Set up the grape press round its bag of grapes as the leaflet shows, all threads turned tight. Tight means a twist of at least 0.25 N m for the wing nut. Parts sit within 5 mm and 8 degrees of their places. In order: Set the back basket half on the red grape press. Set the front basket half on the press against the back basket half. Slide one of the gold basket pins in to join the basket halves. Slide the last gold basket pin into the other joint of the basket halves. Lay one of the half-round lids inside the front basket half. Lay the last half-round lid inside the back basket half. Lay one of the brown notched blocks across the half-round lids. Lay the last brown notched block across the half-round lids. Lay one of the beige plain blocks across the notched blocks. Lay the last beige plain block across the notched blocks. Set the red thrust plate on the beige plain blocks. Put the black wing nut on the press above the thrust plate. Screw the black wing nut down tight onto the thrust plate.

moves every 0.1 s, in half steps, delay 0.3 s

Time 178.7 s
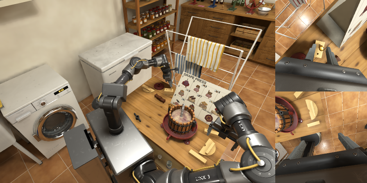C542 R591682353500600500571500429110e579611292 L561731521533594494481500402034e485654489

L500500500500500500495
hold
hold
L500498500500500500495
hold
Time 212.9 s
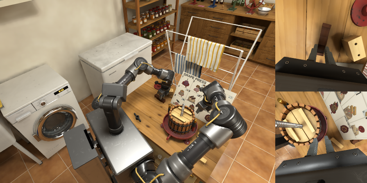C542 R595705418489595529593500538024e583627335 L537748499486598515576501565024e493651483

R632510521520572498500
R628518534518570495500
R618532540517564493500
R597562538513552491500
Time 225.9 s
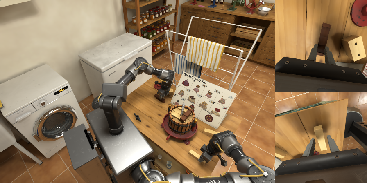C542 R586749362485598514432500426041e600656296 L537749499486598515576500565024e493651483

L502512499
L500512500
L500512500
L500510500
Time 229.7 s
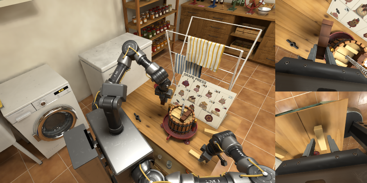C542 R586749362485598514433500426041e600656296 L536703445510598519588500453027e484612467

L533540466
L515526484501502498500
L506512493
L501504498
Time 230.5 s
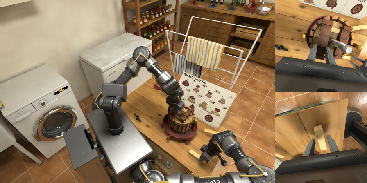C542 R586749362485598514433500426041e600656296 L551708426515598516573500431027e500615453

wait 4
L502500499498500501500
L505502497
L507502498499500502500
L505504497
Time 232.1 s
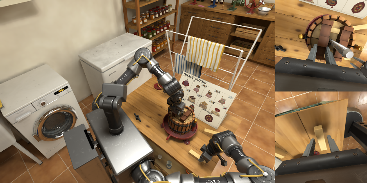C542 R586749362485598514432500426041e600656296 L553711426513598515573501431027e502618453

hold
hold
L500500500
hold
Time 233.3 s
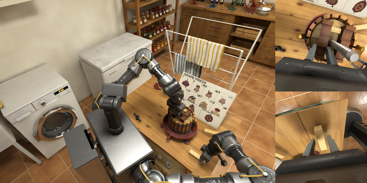C542 R586749362485598514432500426041e600656296 L553713426513598515573501431039e503619453

L500494500
L500480500
L499460504
L498438514
L493434536500498500500
L490454568
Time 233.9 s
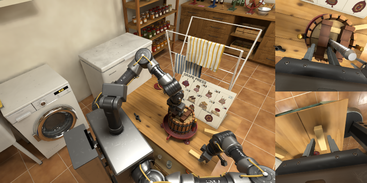C542 R586749362485598514432500426041e600656296 L553712426513598515573501431041e502618453

L487484598500496500500
L486516615e458514563
L485538619501496498500e462526564
L484548614e466534563
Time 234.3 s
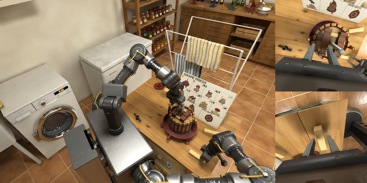C542 R586749362485598514432500426041e600656296 L552700433514598515573500432041e494612456

L484552614502498499500
L484554614502496499500
L484554614
L484556614502496499500e470562560
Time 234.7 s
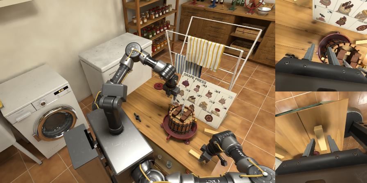C542 R586749362485598514432500426041e600657296 L549706457514598515575500434041e486617470

L485554612
L484554614502496499500e470564550
L485552612e473560542
L485554612503498497500e476562537
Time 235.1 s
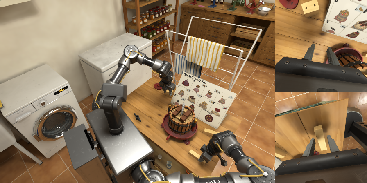C542 R586749362485598514432500426041e600656296 L546718481514598517576500436041e480628482

L487552613503496497500e483562530
L486552611e491556522
L485552612502496499500e497554516
L487552613e505564512
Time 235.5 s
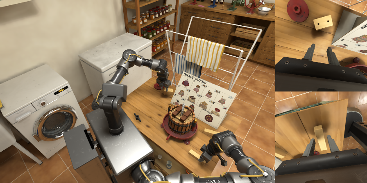C542 R586749362485598514432500426041e600656296 L542729506514597518578500437041e475641491

L488552609502498499500
L489548599502498499500
L492538583503498497500e533558489
L495526559
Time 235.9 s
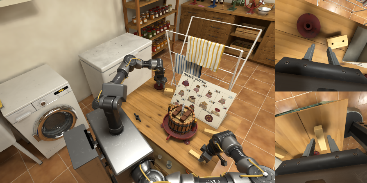C542 R586749362485598514432500426041e600656296 L538742532514597519579500439041e476657495

L498516535501498498500
L502506515
hold
hold
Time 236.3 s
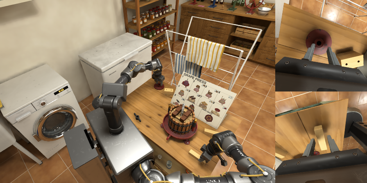C542 R586749363485598514432500426041e600656296 L536749547515597520580500440041e481666494

hold
R500502500500502500505
R499506502
R499510504500502500500
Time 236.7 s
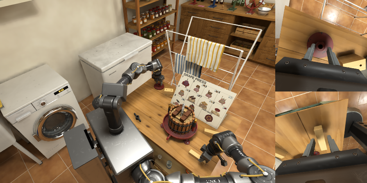C542 R586749362485598514433500426041e600656296 L536750549515597520580500441041e483668492

R499510504
R499510502
R499510502
R500512500
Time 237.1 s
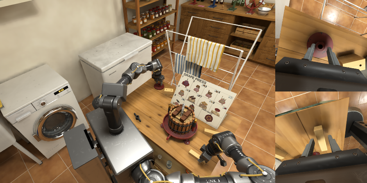C542 R586750363485598514432500427046e600657297 L536750549515597520580500441041e483668493

R500512500
R500512500
R500510500
R500510500
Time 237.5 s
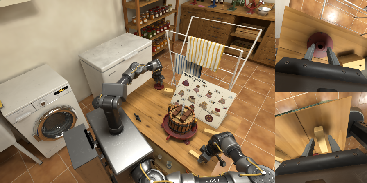C542 R586753363485598514431500427046e600659298 L536750549515597520580500441041e483668493

R500512500
R500512500
hold
hold
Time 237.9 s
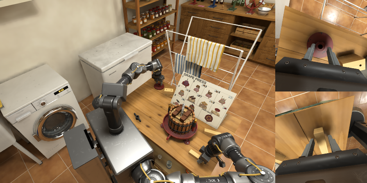C542 R586755363485598514432500427046e600660298 L536750549515597520580500441041e483668493

hold
R498500499500502500460
R501500498500502500460
R501500498500500500460
R500500500
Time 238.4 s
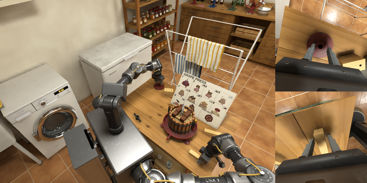C542 R586756363485598514432500427046e600661298 L536750549515597520580500441041e483668492

hold
hold
R500494500
R500478500
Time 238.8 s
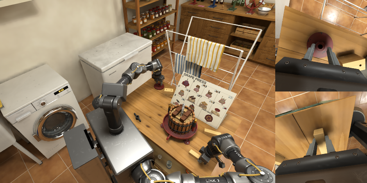C542 R586756363485598514431500427027e600662298 L536750549515597520580500441041e483668492

R500454500
R498424501
R494398505
R490380512e483422495
R482376520e479416502
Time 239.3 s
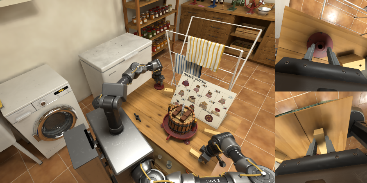C542 R586752363485598514431500427027e600659297 L536750549515597520580500441041e483668492

R474378532e476420516
R464384543e476428532
R453398559e472430550
R442414574
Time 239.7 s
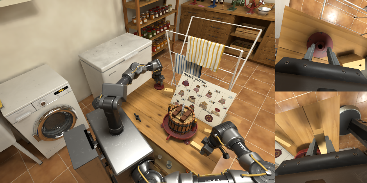C542 R584728365485598514431500428027e597644296 L536750549515597520580500440041e483668493

R432434588
R427456597502500501500
R431472605
R444486609
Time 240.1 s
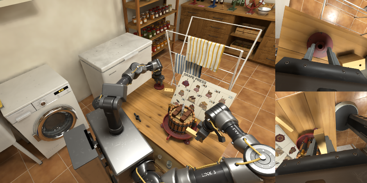C542 R573705380485598514431500427027e590627311 L536750549515597520580500441041e483668493

R468502607e461496603
R489514591
R507516561 L500500500
R514514531
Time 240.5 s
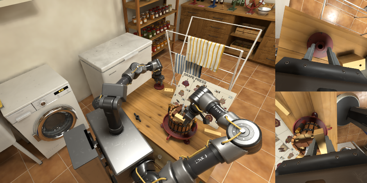C542 R560700402485598514431500427027e582625334 L536750549515597520580500440041e483668493

R513510512
hold
R502500501
hold
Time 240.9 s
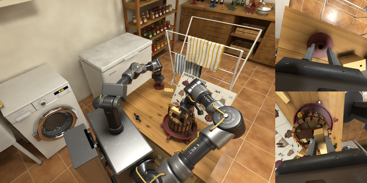C542 R560702413484598514431500427027e579626341 L536750550515597520580500441041e483668493

hold
hold
hold
R500500500
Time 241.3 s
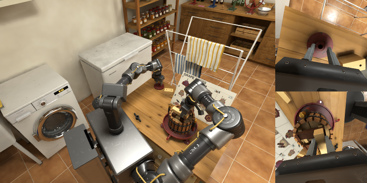C542 R561703414485598515431500427027e579627341 L536750549515597520580500441041e483668492

R500500500
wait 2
R500500500
R501500502
R502502507
R504502507
R502502507
R501506502
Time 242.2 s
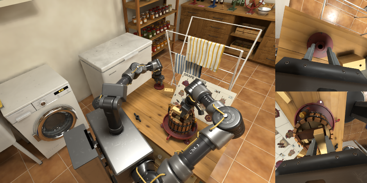C542 R561703414485598515431500427027e579627342 L536750549515597520580500441041e483668493

R500508500
R500508500
R500508500
R500510500
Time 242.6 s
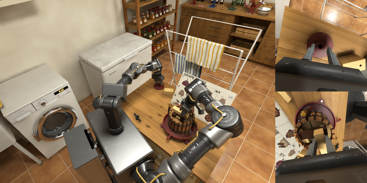C542 R562704415485598515431500427027e579628343 L536750549515597520580500441041e483668493

R498510499
R499510498
R501508498
hold
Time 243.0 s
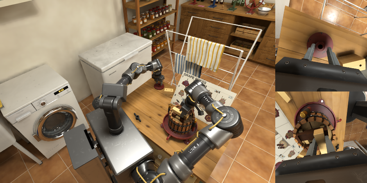C542 R562706415485598515431500427027e580629343 L536750549515597520580500441041e483668493

hold
R500504500
hold
R500500500
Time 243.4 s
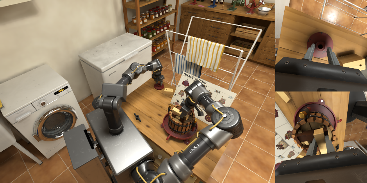C542 R562707415485598515431500427027e580630343 L536750549515597520580500441041e483668493

hold
hold
hold
R500500500500500500514
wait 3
R501496498
R501484498
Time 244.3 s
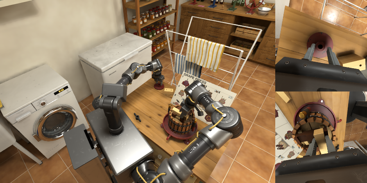C542 R562707415485598514431500427037e580630344 L536750549515597520580500441041e483668492

R504470499
R517456499497496497500
R540454498493490494500
R575474495489484488500
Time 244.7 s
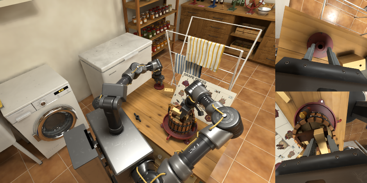C542 R562705415485598515431500427041e579628343 L536750549515597520580500441041e483668492

R604500494485480481500
R621522494484478476500
R623538495484476476500
R617556493484476476500
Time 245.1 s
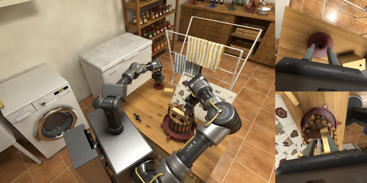C542 R573698414490599508438500422041e572622348 L536750549515597520580500441041e483668493

R609572493487478475500
R589590495492482479500
R572606497493486483500
R553616497495490488500e525590520
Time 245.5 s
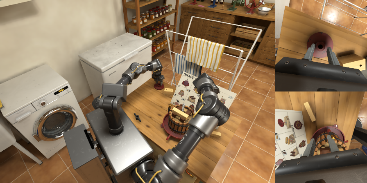C542 R595705413503600497450499413041e568627357 L536750549515597520580500441041e483668493

R536622498497492491500e530602511
R523616499498496493500e522594509
R513600500499498496500e512574508
R504570501e510556503
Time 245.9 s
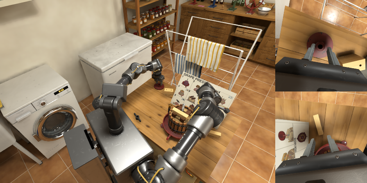C542 R611726413515599492460499409041e571642364 L536750549515597520580500440041e483668493

R500544500e506540502
R500522500e504522499
R500510500
hold
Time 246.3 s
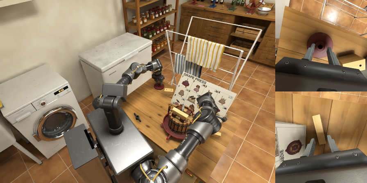C542 R614747413518598492461500408041e574661366 L536750549515597520580500441041e483668493

R498500499
hold
hold
R500500500500500500505
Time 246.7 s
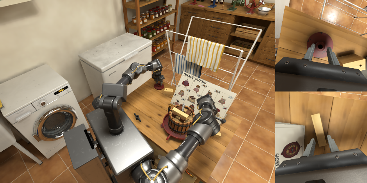C542 R614749413519598492461500408041e574662366 L536750549515597520580500440041e483668493

R502506499
R502510499501500498500
R500510500
R500510500
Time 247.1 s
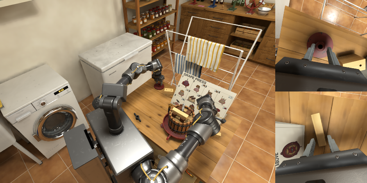C542 R614750413519598492462500408046e574662366 L536750549515597520580500441041e483668492

R500510500
R500510500
R500510500
R501510498
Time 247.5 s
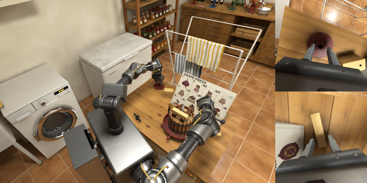C542 R614752413520598492461500408046e575663366 L536750549515597520580500441041e483668492

R501510498
R500510500
R500510500
R500508500
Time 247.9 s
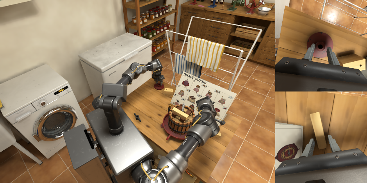C542 R615754412519598492461500408046e575665366 L536750549515597520580500441041e483668492

R500506500
hold
hold
hold
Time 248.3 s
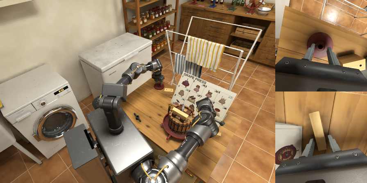C542 R615756413519598492461500408046e574666366 L536750549515597520580500441041e483668492

R500498500500500500460
R500498500500500500460
R500500500500500500460
R499500498500500500464
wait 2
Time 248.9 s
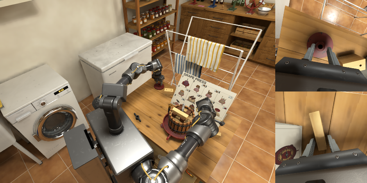C542 R615756413520598492461500408036e574667367 L536750549515597520580500441041e483668492

R500492500
R500476500
R499450502500496500500
R494426505500488500500
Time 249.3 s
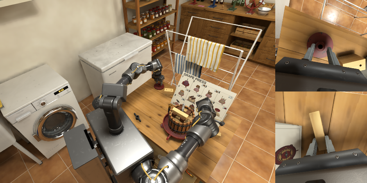C542 R614756412520598492462500408027e574666366 L536750549515597520580500441041e483668492

R487410509500468500500
R478404516500446500500
R472412523499428502500
R469428528499418502500
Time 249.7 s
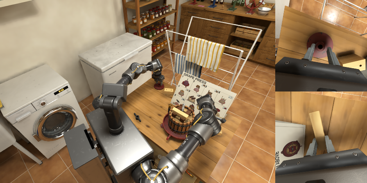C542 R614747413520598493465500406027e575659365 L536750549515597520580500441041e483668492

R467446528500416500500e495436475
R467452528500414500500
R465454527499414502500
R465456527499414502500e498470480
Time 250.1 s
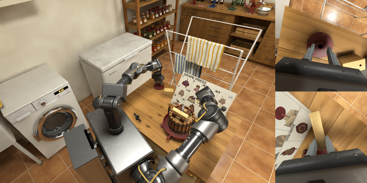C542 R609729418521598503513500401027e575643359 L536750549515597520580500441041e483668492

R463456526502414501500
R463456526502414501500
R463454526500412500500
R461454526500412500500
